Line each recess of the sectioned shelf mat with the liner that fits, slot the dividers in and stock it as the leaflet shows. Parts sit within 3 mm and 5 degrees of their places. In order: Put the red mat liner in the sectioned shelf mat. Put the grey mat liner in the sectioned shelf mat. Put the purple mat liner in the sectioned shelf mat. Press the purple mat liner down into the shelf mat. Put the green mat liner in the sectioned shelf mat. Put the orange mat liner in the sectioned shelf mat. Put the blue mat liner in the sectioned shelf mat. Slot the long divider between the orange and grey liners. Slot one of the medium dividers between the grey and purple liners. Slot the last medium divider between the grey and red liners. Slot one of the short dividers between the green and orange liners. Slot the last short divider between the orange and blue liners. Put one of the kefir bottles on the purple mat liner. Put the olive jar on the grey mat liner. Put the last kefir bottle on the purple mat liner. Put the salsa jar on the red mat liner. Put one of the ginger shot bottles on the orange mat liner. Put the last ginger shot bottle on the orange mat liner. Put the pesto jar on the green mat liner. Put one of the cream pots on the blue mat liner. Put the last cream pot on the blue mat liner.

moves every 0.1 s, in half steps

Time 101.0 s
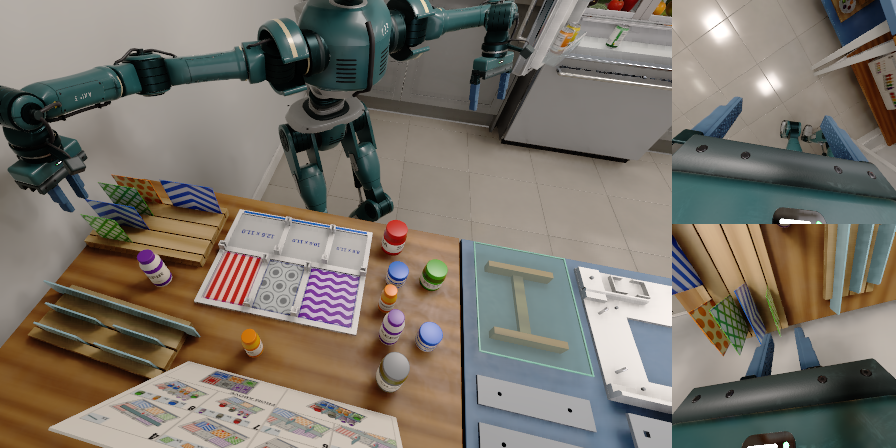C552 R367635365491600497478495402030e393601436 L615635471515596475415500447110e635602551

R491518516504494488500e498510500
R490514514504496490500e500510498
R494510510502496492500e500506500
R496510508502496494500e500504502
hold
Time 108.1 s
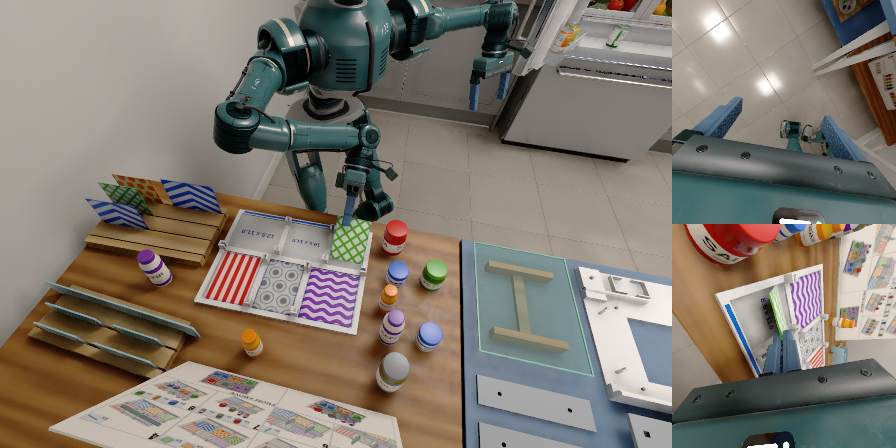C552 R510662375483567428488426434001e452603391 L615635471515596475415500447110e635602551

R492506490500498490500
R491502480
R493500476
R495502480
hold
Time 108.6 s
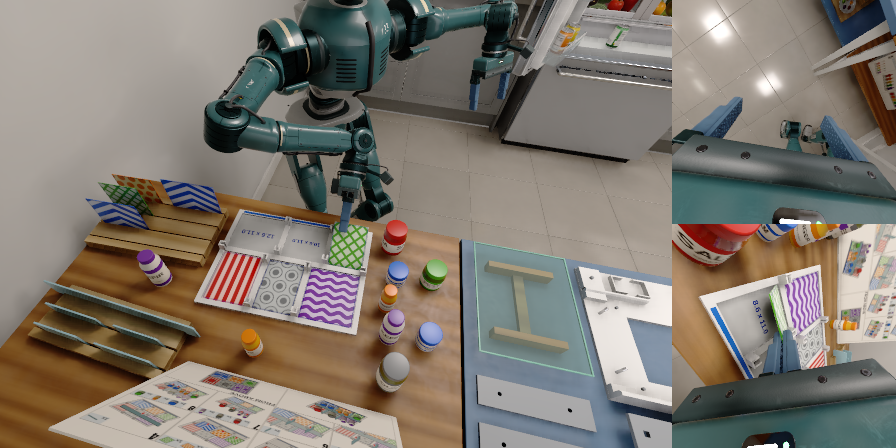C552 R509662370486568428486426434001e447604392 L615635471515596475415500447110e635602551

hold
hold
R500500498500500500540
R500500498500500500540
R500500500500500500540
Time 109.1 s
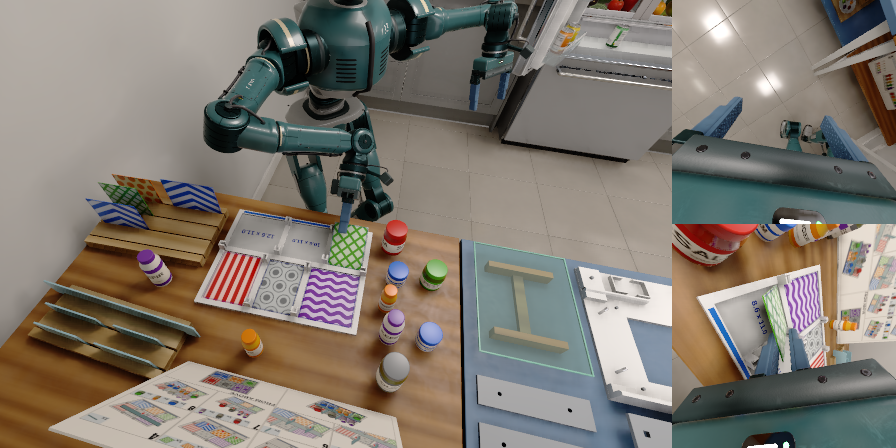C552 R509662370486568428487426434019e447604392 L615635471515596475415500447110e635602551

R500500500500500500540
R500500500500500500540
R500500500500500500540
R500500500500500500540
R500500500500500500540
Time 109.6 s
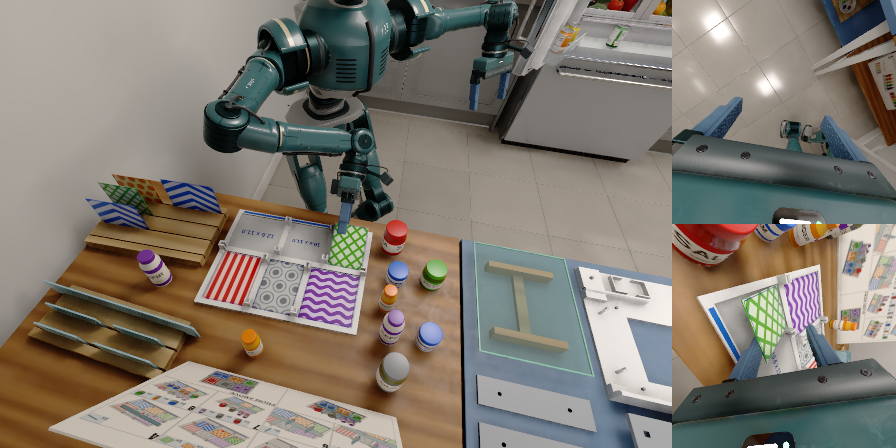C552 R509662370486567428487426434064e447604392 L615635471515596475415500447110e635602551

R500500500500500500540
R500500500500500500540
R500500500500500500532
hold
hold
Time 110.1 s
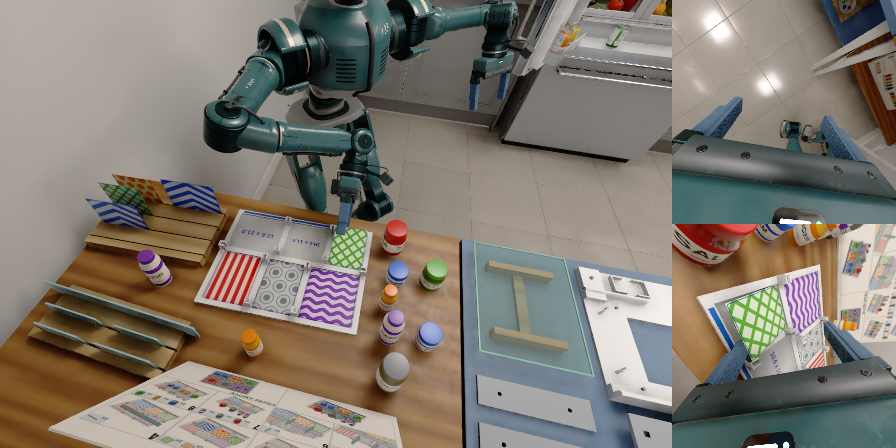C552 R509662370486567428487426434105e447604392 L615635471515596475415500447110e635602551

hold
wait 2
R500500498
R498502494
R500502498
R502506510
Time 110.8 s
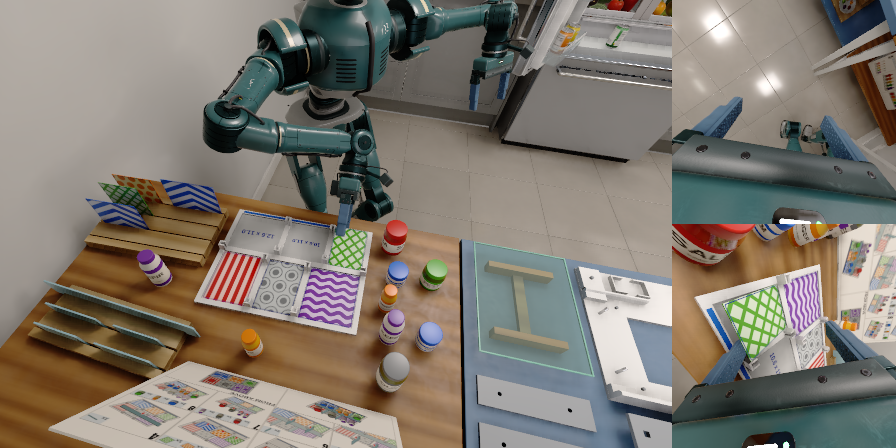C552 R508663370486568428486426434110e446604392 L615635471515596475415500447110e635602551

R505506520
R505504522
R503498520
R503496516
R502496512
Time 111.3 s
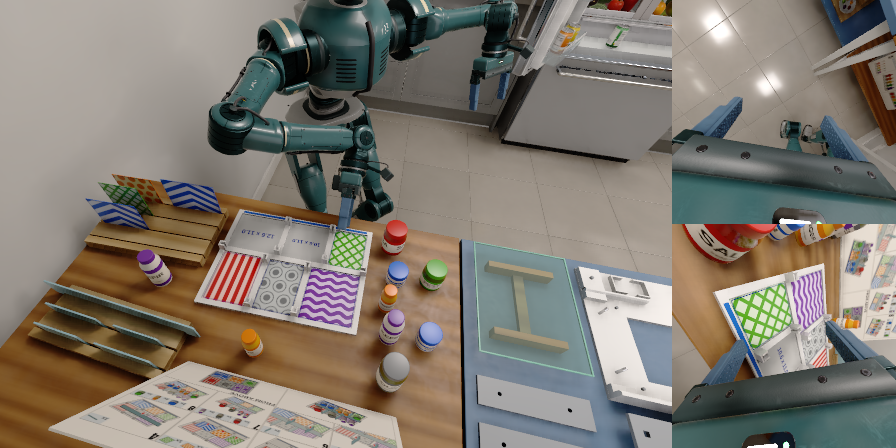C552 R509663374486567428486426434110e449605391 L615635471515596475415500447110e635602551

hold
R500498502
hold
hold
R500480500
R500460500
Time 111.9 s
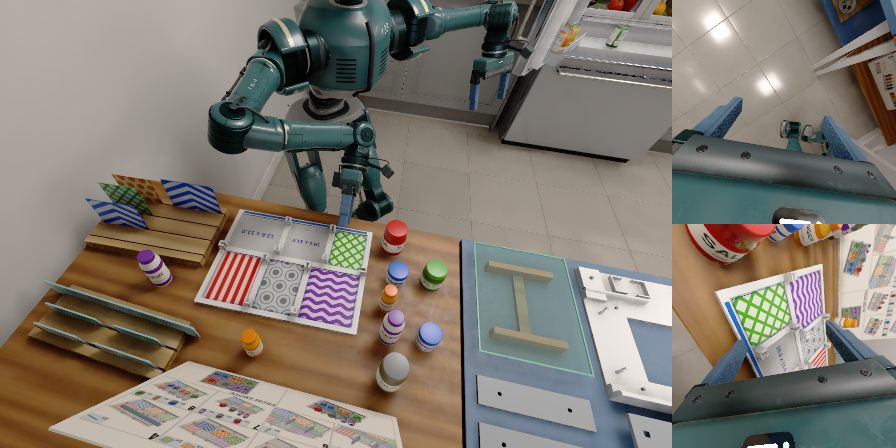C552 R509660375486567428486426434110e449604391 L615635471515596475415500447110e635602551

R492454498504498500500
R480462495508496500500
R456468487514492500500
R433472480520490501460
R415476475522488501460
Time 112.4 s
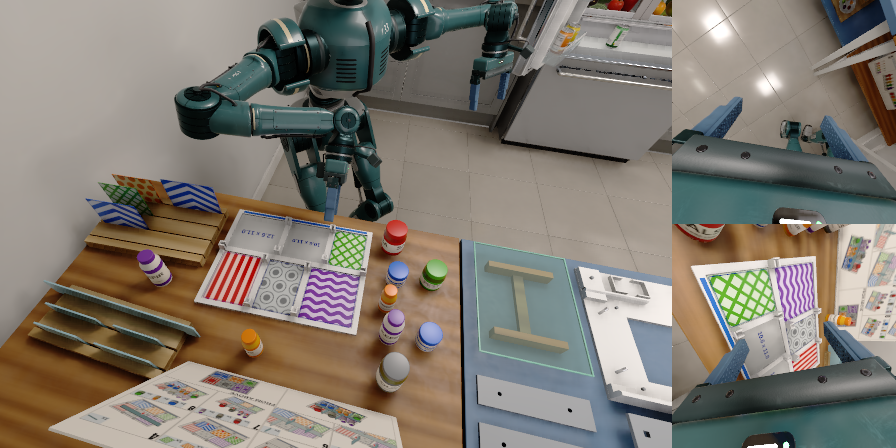C552 R499651372490576435491434425100e434599396 L615635471515596475415500447110e635602551

R407480471524488499460
R403480471524488501460
R401478471524488501460
R401480471524488501460
R401480471524488501461
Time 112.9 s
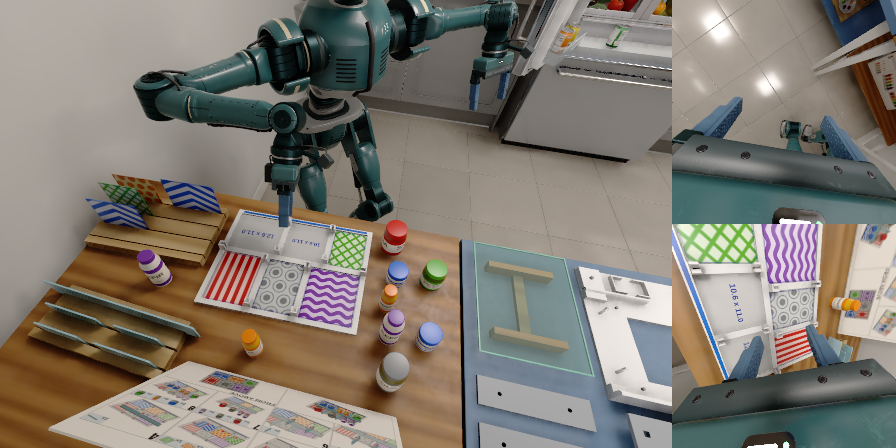C552 R473645364496588452500452412055e407603415 L615635471515596475415500447110e635602552

R403480473524486501500
R401478473524486501500
R401478473524488501500
R401478471524488501500
R401478471524486503500
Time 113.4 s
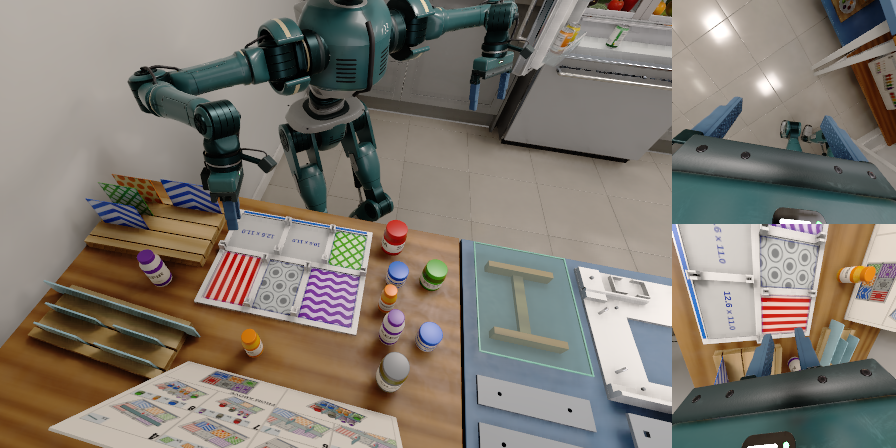C552 R447639357500596472511473404030e399606426 L615635471515596475415500447110e635602552

R401478471524486503500
R403480473522488501500
R407482475522488501500
R411488477522488503500
R421496478520490503500
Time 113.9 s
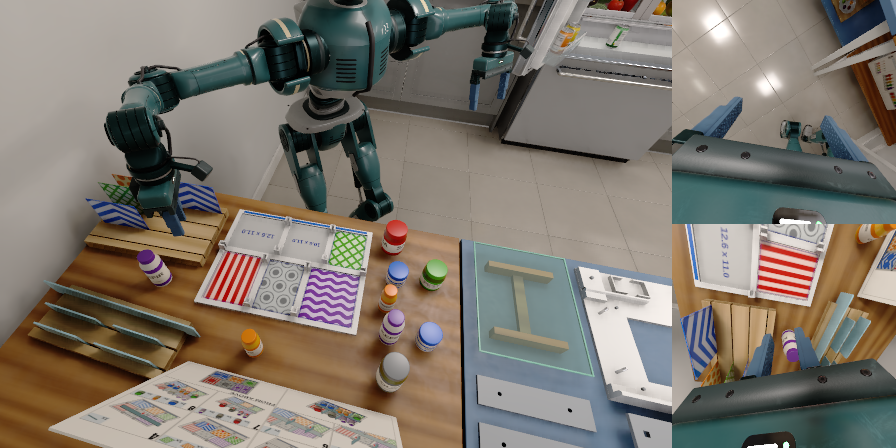C552 R423635351501600493523493403030e400604423 L615635471515596475415500447110e635602551

R441508484516492503500
R464516489510494502500
R482514495506496502500
hold
hold
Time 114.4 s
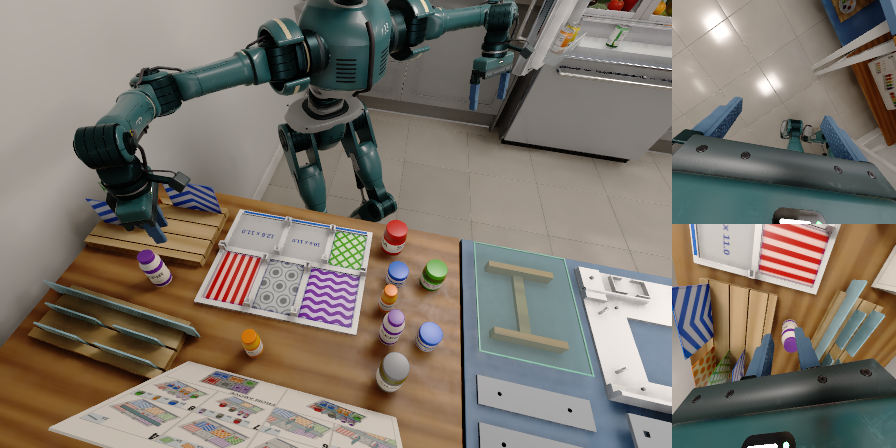C552 R416637349501600500526500404030e403603420 L615635471515596475415500447110e635602551

hold
B500501496
B502503485
B503506469
B505509454
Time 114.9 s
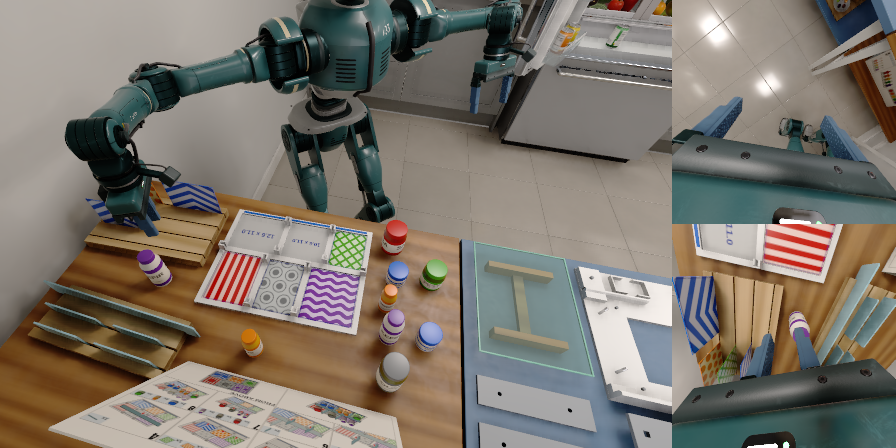C552 R411637353501600500522500403030e401603424 L615635466514596475413500451110e638602546

B506512441
B507514432
B508515428
B508515428
B508514432
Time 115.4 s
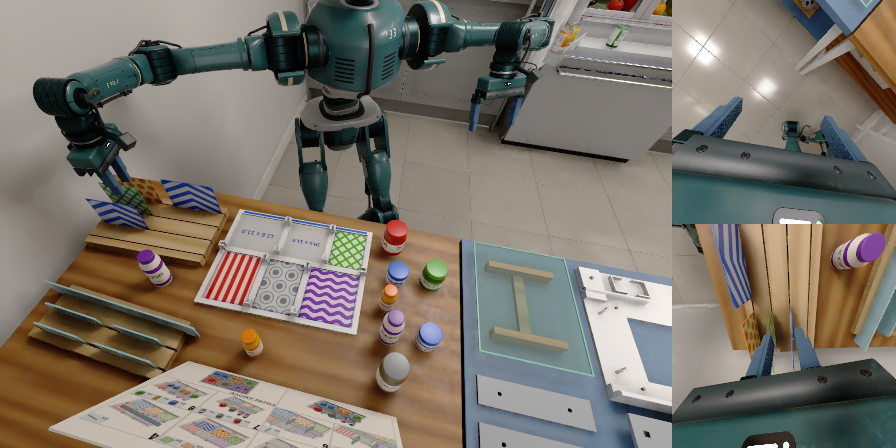C552 R382637383501600500496500400030e391603452 L609635439507596472403500475110e651602514

B506512440
B505509452
B503507467
B502503484
hold
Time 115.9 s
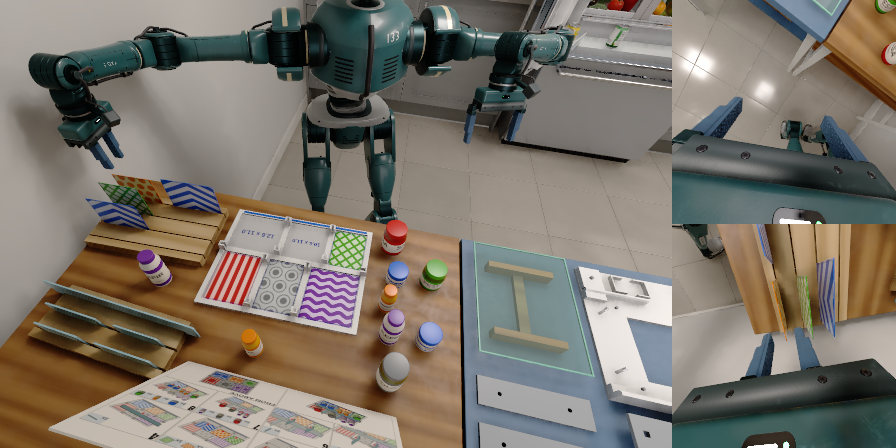C552 R371637401501600500483500401030e389603471 L603635427503596471401500488110e656602491

hold
hold
hold
hold
hold
R499516503
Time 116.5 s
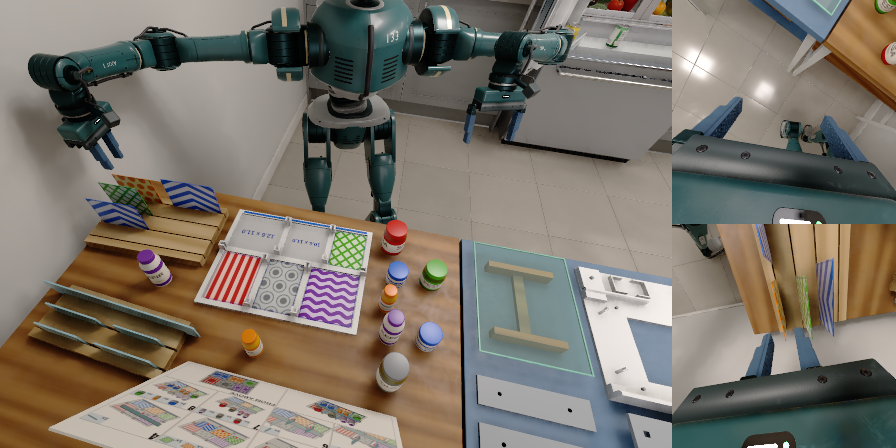C552 R371638400501600500483500401030e389603470 L603635427504596471401500488110e655602492

R497534504500502500500
R496546506
R496548504498502501483
R497548504
R499546503
